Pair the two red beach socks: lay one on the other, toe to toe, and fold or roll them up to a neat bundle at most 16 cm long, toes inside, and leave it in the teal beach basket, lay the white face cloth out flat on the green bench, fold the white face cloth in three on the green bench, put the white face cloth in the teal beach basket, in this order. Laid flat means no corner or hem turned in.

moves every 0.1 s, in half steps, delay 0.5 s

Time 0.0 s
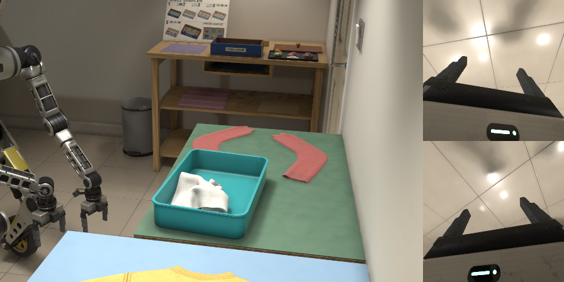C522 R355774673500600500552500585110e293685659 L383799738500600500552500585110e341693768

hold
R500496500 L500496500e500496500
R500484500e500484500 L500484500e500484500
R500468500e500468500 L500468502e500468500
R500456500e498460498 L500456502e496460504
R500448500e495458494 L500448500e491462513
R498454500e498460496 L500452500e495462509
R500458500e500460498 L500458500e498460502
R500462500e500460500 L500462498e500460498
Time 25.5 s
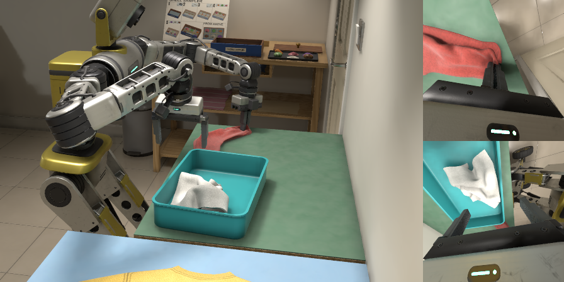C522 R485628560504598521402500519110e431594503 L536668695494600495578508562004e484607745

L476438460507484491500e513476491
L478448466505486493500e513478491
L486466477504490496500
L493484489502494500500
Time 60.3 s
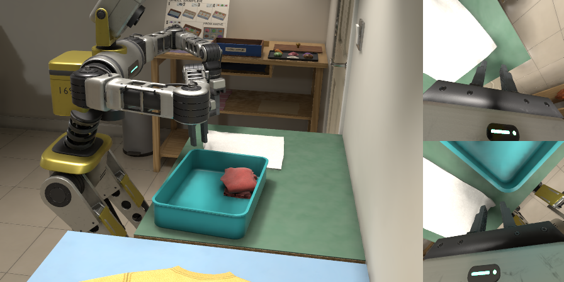C522 R498650619508600501418507443030e492597546 L509650691508600497458506590030e469596755

R583480489513532505500 L582478477502590500500e556488442
R585478487513530507500 L582478475502590500503e552488438
R583478487513530507503 L582480475502590502500e551490430
R583478487513532507500 L582480475502588502500e552490420
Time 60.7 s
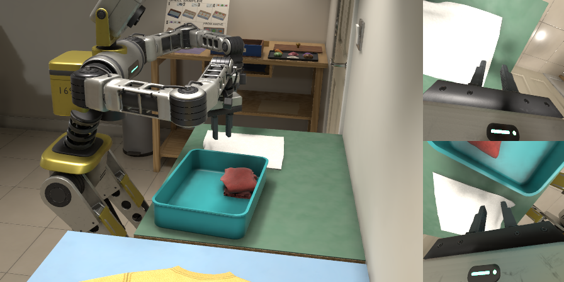C522 R515644616502600509407505463033e490597544 L527644686503600495519504598033e483594747

R581478490515530505500 L580480478502586500500e544488419
R577482488513528505500 L574480480502582500500e538486416
R559486490509522505500 L559484484502564500500
R538490494506514501500 L539490490502542498500
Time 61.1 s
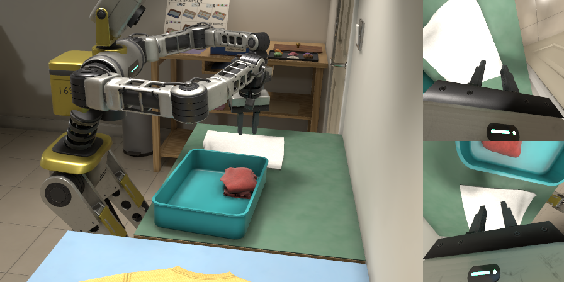C522 R536639613499598520401501490035e492595547 L547639680498600496582504557036e498590730

R518496498502508500500 L520496496502522498500
hold
hold
R500500500
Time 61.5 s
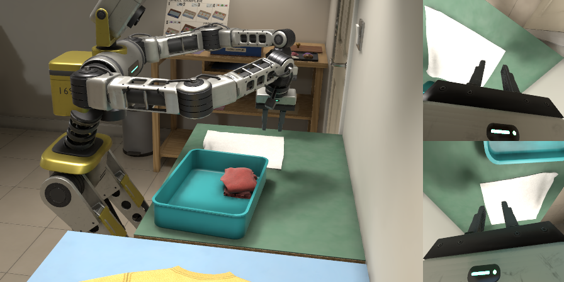C522 R554634611499595530401496512036e495594556 L564634675494600499600506498036e507588712

R500502500500500498495 L500504500500500500495
R501518506493500495500 L500520500500500498500
R503542514485502489486 L498540498499500494486
R505570528474504483500 L498570496499500490500
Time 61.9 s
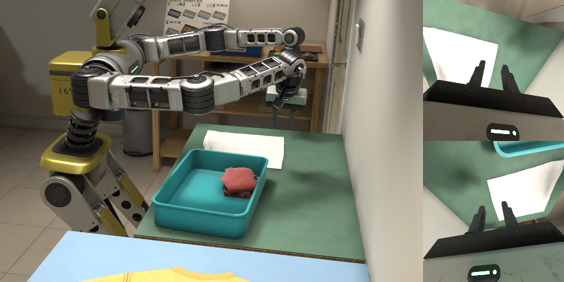C522 R557633610500595531402495516036e496593557 L568633674494600501598506483036e508587708

R505590534466504477490 L497592494497500486489
R506596536465504475500e510518541 L495598494497500486500
R505590530467504477500 L495592494497500488500e489536525
R502574518478502484500 L498578496499500492500
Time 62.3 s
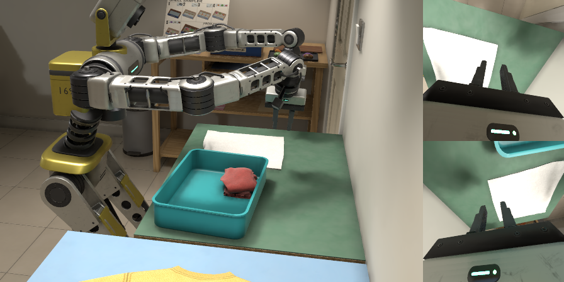C522 R557635611502596529401497517031e496594557 L568635674495600501599505483031e508588709

R501558510489500493500 L498560498500500496500
R500540504 L500540498
R502524502500500498500 L502524500
R506510499 L504510500
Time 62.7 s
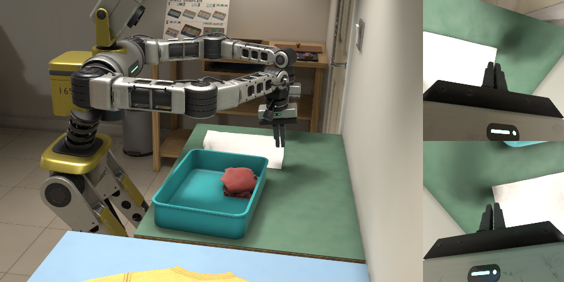C522 R558653617518598506403517518005e497598563 L567653674504600499599496483003e506597716

R510506497 L510504499
R520506496 L520506496
R525506493 L524504496
R521506494 L522504496
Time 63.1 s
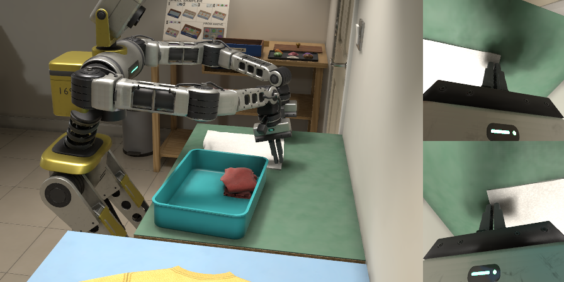C522 R559667620525597495405526516005e498604569 L567668673508600499598492483003e505604717

R516504496 L518502498
R510494497 L510492499
R506478497502500502505 L504476500500500498506
R501456490512498503500 L502454500500500500500
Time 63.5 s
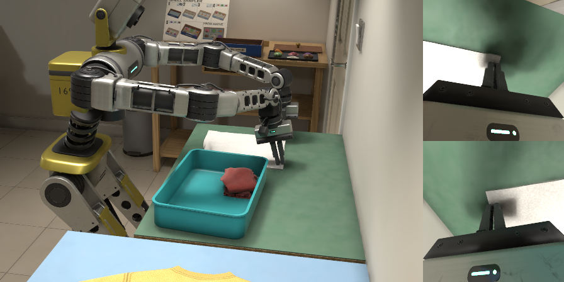C522 R561667620526596496405526516005e498604571 L569668672508600499598492483004e507604714

R496440482523498506516 L500438502502500504512
R495436472537496512500 L500432500505500508500
R495438468550492515512e484496427 L502432502505498510511e506460475
R494440464554492517500 L502436502505498510500
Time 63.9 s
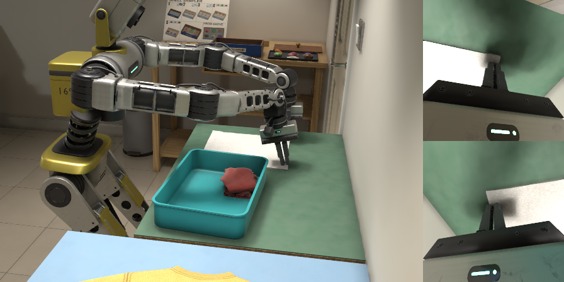C522 R564667619526597496405526516005e498604572 L572668672508600499598492483003e507604712

R493444467552492515503 L500440502505500510504
R495458472539494512500 L500454502503500508500
R496472482525496507500 L500470502
R499486494513498505500 L500486502502500502500
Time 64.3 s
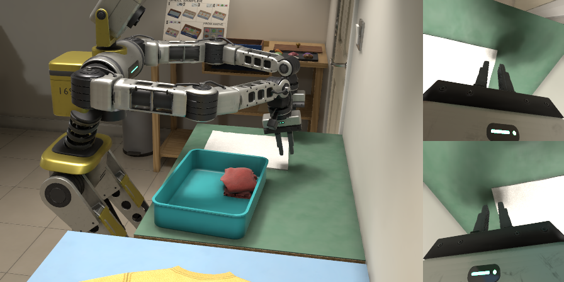C522 R564655616520597513403518518021e497601562 L572655672505600500598495483021e508599711

R500496498
hold
hold
R500514504 L498514500
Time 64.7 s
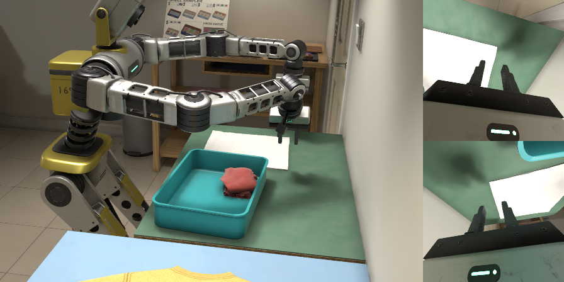C522 R562643608508587548401500516036e493603551 L572642673499600503599502484036e509592705

R501530508496500500500 L498532502
R499552514492500501500 L498554502
R498566520490502501500 L498572502
R500572524490502501500 L498580502
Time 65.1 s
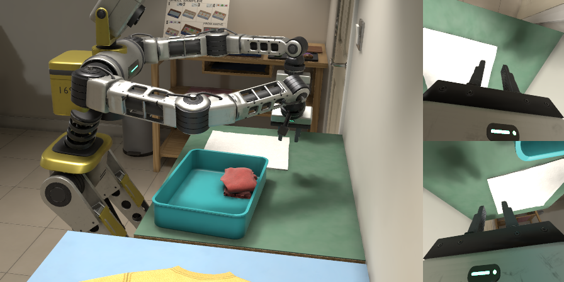C522 R562641608506585553401497515036e493603550 L572641673498600504599503484036e510591704

R500572522490500501500 L498578502
R500562518e507520525 L496566500e500526502
R499550514496500500500e504512520 L498554500e500518500
R501534508 L500534500
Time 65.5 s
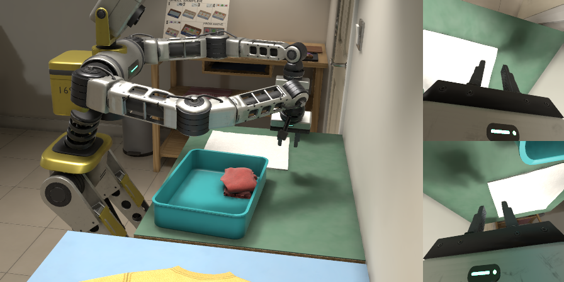C522 R562648609506586550401498515036e493606552 L572647673498600504599503484036e509594705

R500520504 L498520500
R496508500 L496510500
R494508503500500500488 L494508501500500500488
R492508503 L490508501
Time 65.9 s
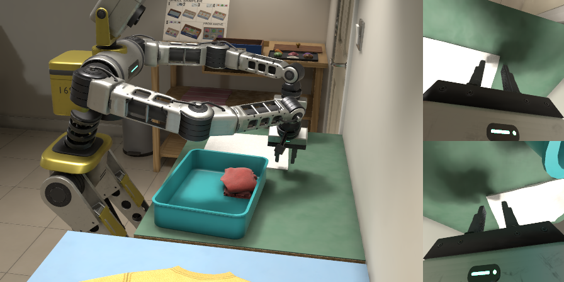C522 R562663614505589545401498516036e494611558 L571664674498600504599503484036e509602705

R494508501500500500490 L490508503500500500481
R490508501500500502490 L492508503
R492508501498500500493 L494508503500500500494
R490508501498500500494 L490508503500500502494
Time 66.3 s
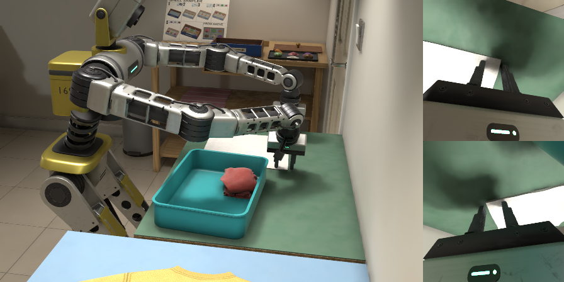C522 R562667615505590544401498516035e495613559 L571668674498600504599502484035e509604705

R492508501 L490508503
R492508501
hold
L496508502500500502490
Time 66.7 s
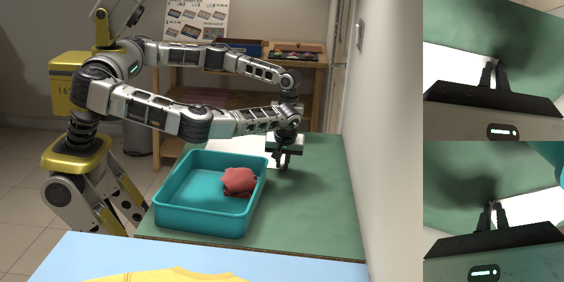C522 R560667616505589544401498516013e494613558 L569668674499600504599502484011e509604708

hold
hold
hold
R490500501496500500500 L492498503500500498500
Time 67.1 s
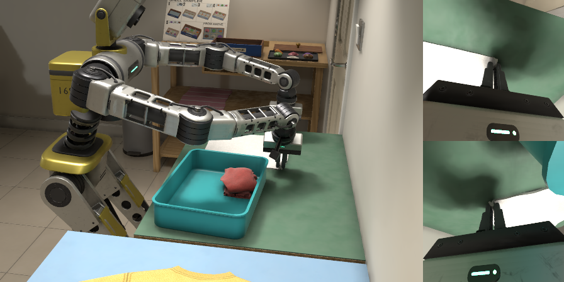C522 R559667616506590544401499516005e494613556 L568668674499600504599502484005e508604709

R482488502494500499500 L484486506500500496500
R470466505487502493500 L471466507497500490500
R457448508478506486500 L457448508496500482500
R441448512472508481500 L441446510494500477500
R431460513467508477500 L431458511493500473500
